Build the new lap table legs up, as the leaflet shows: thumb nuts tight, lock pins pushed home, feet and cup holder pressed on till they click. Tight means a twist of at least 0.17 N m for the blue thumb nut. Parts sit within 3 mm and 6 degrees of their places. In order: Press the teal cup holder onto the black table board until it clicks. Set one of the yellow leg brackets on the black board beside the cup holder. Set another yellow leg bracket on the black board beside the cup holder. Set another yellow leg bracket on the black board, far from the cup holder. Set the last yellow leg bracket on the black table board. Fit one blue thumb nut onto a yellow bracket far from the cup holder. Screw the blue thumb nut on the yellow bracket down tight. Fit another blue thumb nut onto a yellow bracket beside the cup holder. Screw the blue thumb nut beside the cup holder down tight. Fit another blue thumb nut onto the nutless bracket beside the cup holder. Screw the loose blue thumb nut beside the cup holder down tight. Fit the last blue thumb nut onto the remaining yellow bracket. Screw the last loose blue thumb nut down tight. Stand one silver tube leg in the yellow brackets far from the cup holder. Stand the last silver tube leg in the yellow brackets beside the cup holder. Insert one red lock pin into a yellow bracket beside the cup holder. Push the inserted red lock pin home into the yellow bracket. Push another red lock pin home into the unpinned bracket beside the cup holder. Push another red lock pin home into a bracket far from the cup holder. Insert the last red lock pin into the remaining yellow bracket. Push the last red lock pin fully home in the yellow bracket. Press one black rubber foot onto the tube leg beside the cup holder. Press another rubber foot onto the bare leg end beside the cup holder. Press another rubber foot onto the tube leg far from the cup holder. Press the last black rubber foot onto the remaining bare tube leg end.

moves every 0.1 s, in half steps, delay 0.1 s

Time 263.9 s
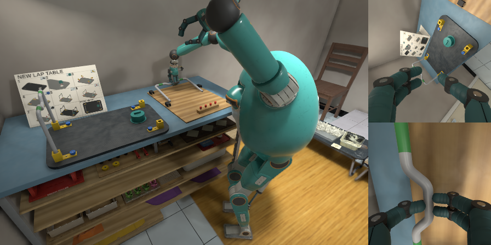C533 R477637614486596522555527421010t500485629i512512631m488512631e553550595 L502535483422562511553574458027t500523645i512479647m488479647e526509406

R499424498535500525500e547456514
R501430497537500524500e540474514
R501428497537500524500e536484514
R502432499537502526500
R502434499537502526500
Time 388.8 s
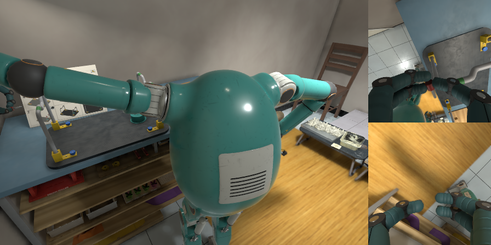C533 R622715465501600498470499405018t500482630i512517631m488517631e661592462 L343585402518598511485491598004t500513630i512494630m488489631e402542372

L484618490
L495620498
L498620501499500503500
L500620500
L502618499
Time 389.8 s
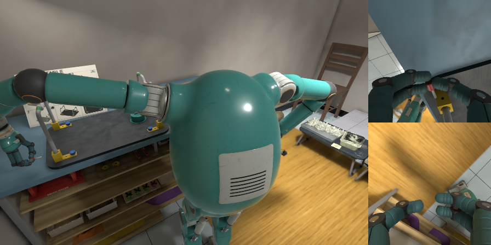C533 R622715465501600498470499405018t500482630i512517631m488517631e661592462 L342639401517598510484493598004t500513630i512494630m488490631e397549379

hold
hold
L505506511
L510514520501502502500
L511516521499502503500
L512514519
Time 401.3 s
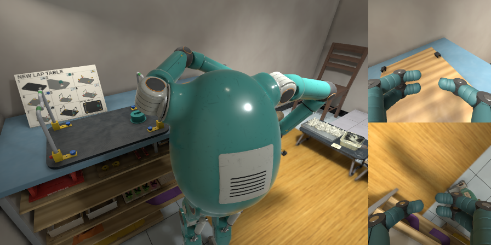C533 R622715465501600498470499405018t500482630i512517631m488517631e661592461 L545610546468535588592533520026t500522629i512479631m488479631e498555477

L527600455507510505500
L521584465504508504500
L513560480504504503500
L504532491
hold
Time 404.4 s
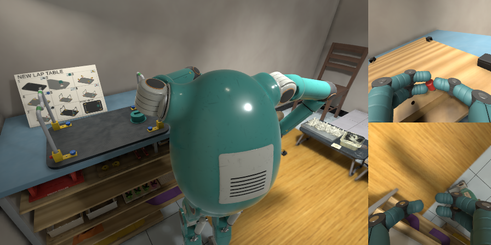C533 R622715465501600498470499405018t500482630i512517631m488517631e661592461 L547639537472527592591537517005t500514630i512494629m488490631e507577474

hold
L500496500
L500490500
L498482501
L500476500
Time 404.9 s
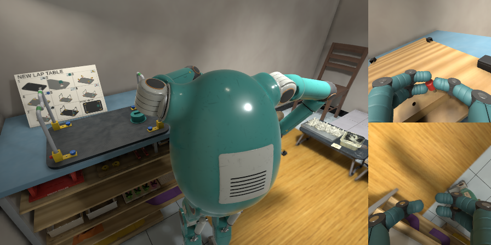C533 R622715465501600498470499405018t500482630i512517631m488517631e661592461 L547637537472527592591537517005t500514630i512495629m488490631e506575474

L500474500
L500476500
L500482500
L500488500t500498499i500499501m500503499
hold
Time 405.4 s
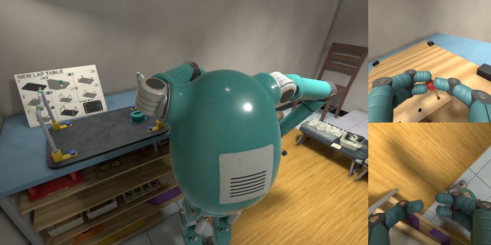C533 R622715465501600498470499405018t500482630i512517631m488517631e661592461 L547631537472527592591537517004t500514630i512495629m488490631e505571475

L500498500
hold
hold
L487472502498498496500
L470444503495492494500
L454420507491486491500
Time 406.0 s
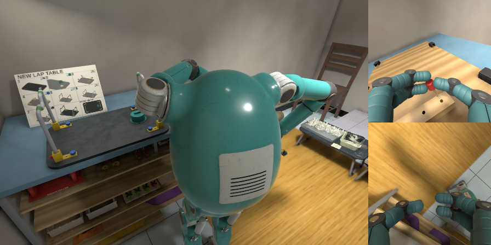C533 R622715465501600498470499405018t500482630i512517631m488517631e661592461 L545627537471528591592535518005t500514630i512494630m488490631e504569476

L443406506485482487500
L435396508483476484500
L432394507484474481500
L432396507483472479500
L430396508482470478500t500497498m500504498
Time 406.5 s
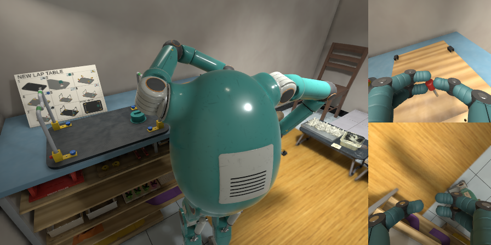C533 R622715465501600499470499405018t500482630i512517631m488517631e661592461 L527598538459548577591524534005t500514630i512494630m488490631e483545478

L430396508481468476500
L428398507481468476500t500497499
L422404501483468475500e448446477
L415410491482466473500e447440470
L407422479483466470500e439440463
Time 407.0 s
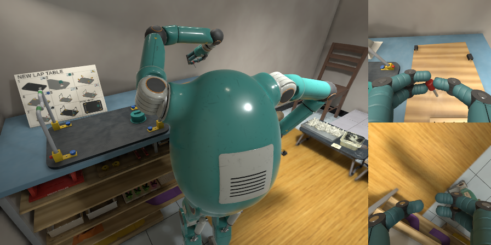C533 R622715465501600498470499405018t500482630i512517631m488517631e661592461 L506571538454571553581510557005t500514630i512494630m488490631e467530473

L400438469485466470500e428454462
L395450456487464469500e420458455
L393474446485464470500e410474453
L394486439487464469500
L398496434488466468500
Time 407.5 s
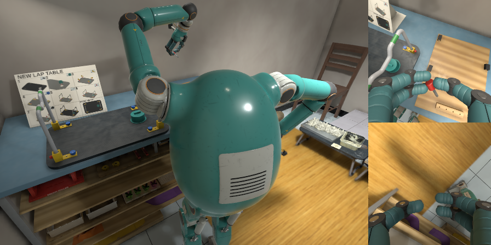C533 R622715466501600499470499405018t500482630i512517631m488517631e661592461 L478561524464589529560498580005t500514630i512494630m488490631e443522460

L402508428488466468500i500501500
L405518422490466467500t500497498
L416530417491466469500t500496498m500505498
L425540412491468469500
L438552410494470470500e417530400
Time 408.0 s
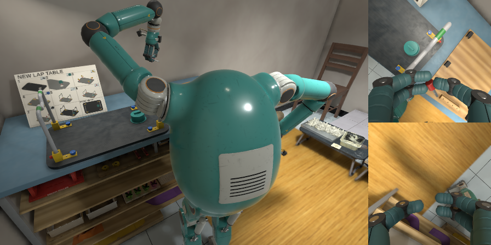C533 R622715465501600498470499405018t500482630i512517631m488517631e661592461 L454567502488598513530491595004t500514630i512495630m488490631e414529440

L446560409495470471500e427534393
L456566408496472473500e436542389
L462568410496474475500e448544387
L464572409497476477500
L466570414498480479500
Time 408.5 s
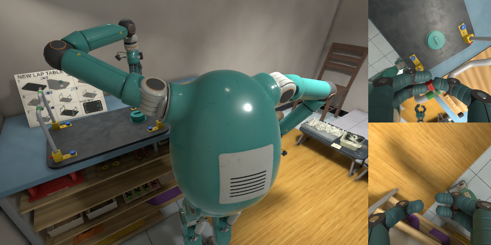C533 R622715466501600499470499405018t500482630i512517631m488517631e661592462 L442586477510599510502489599004t500513630i512495630m488490631e397540409

L474556430498484483500
L482538451499490489500t500497498
L492520475
L498506492499498498500t500498499i500499500m500504498
hold
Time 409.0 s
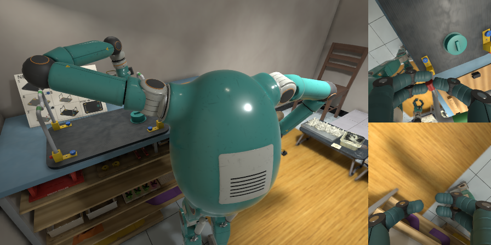C533 R622715465501600498470499405018t500482630i512517631m488517631e661592461 L438595465518598511492490599004t500514630i512495630m488490631e396543392

hold
B500501500
B501505500
L498500501 B502511500
B503517499
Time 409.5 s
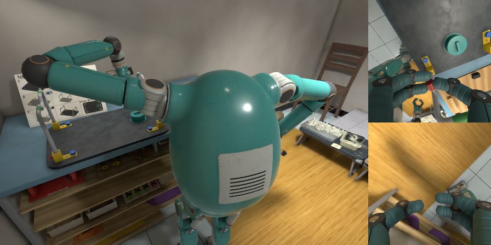C533 R620715465500600498470499405018t500482630i512517631m488517631e658592461 L437595465518598511492490599004t500514630i512494630m488490631e394543392

B504522498
B505526498
B506529499
B506532499
B507534498
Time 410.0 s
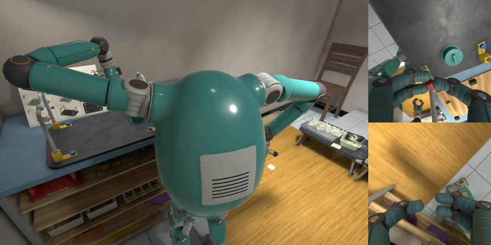C533 R607715464501600498470499405018t500482630i512517631m488517631e648592460 L424595465518598511493490599004t500514630i512494630m488490631e383543392

B507536498
B507535498
B507534498
B506532498
B505530499
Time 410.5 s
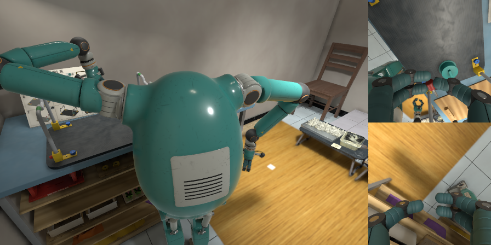C533 R586715462501600498469499405018t500482630i512517631m488517631e625592457 L402595465518598511494490599004t500514630i512494630m488490631e360543392

B505527499
B505522499
B504517499
B502512499
B501506499
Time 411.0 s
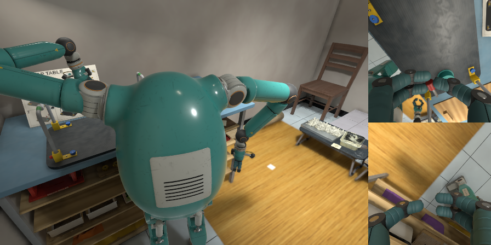C533 R575715461501600498469499405018t500482630i512517631m488517631e614592456 L391596464518598511494490599004t500514630i512494630m488490631e348543391

hold
hold
hold
hold
hold
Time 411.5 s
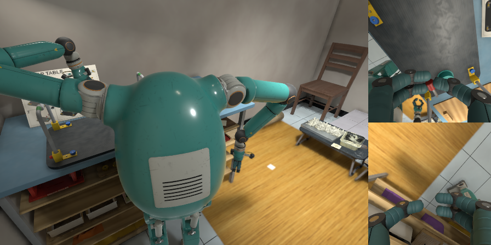C533 R575715461501600498469499405018t500482630i512517631m488517631e614592456 L391595464518598511494490599004t500514630i512494630m488490631e348543392

L500500527
L500500558
L493502586
L480502599
L451502591
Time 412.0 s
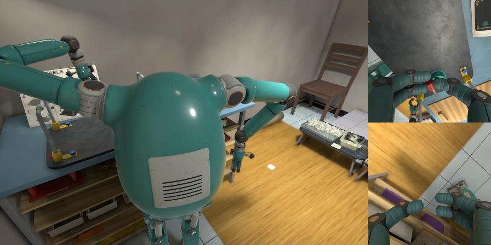C533 R575715461501600498469499405018t500482630i512517631m488517631e613592456 L389595481518598510494491599004t500514630i512494630m488490631e348544408

L424502571
L400502541t500497498
L387500516i500501500e496502493
L383500502e498500487
L383500498
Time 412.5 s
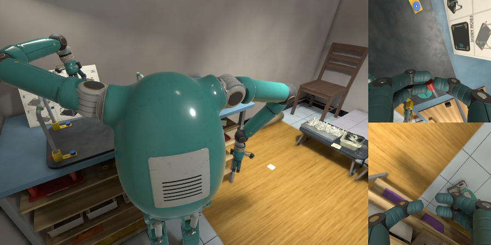C533 R575715461501600499469499405018t500482630i512517631m488517631e613592456 L363595492519598511494490599004t500514630i512494630m488490631e348545412

L385502497m500505498
L383500498t500496497
L383502498
L387502498m500505497
L397506495
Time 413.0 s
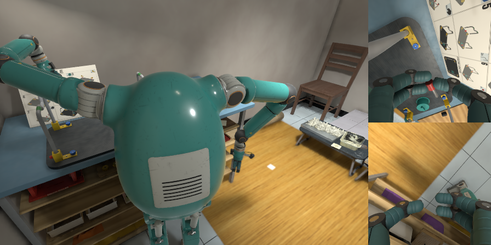C533 R575715461501600498469499405018t500482630i512517631m488517631e613592456 L334595492519597511494490599004t500513630i512495630m488490632e348548415

L405510493
L414526485
L423552471
L442578455t500497499m500505498
L469592446m500504498
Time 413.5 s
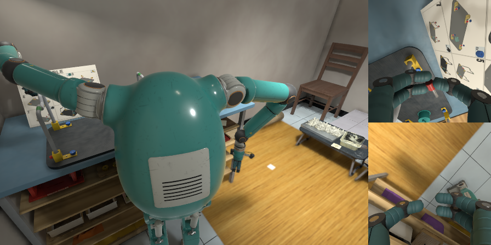C533 R575715461501600498469499405018t500482630i512517631m488517631e613592456 L310604487519597511494490599004t500513630i512495630m488490631e350554427

L489596441t500498499e478514428
L499598440i500499500
L502598441
L503598443t500497498
L506584454i500501500m500505498
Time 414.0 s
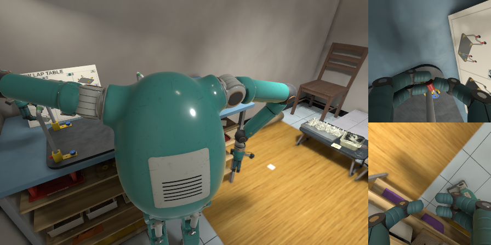C533 R575715461501600498469499405018t500482630i512517631m488517631e613592456 L308633470519598511494490599004t500514630i512494630m488490631e344560409

L512564470
L512538483i500501500m500504498
L505516493t500498498i500499500
Li500499500
hold
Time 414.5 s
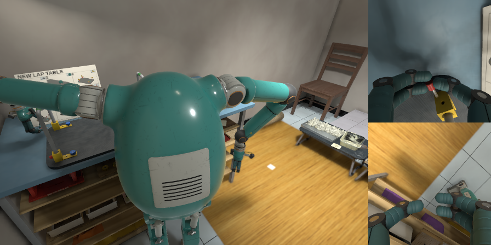C533 R575715461501600498469499405018t500482630i512517631m488517631e613592456 L310643465519598511494490599004t500514630i512494630m488491631e344562405

hold
L505498506499498503500
L512496510499496503500
L511496508499496503500
L508496507499496503500
L507498505
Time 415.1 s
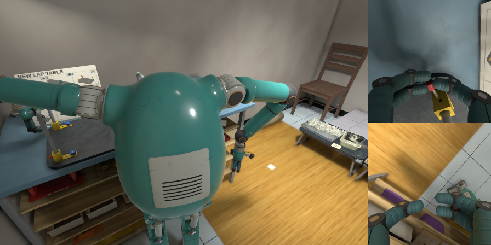C533 R575715461501600498469499405018t500482630i512517631m488517631e613592456 L311642467516598511491490599005t500514630i512494630m488491631e344560404

L506500504
L506500504
L505500506
L507500505
L507500505
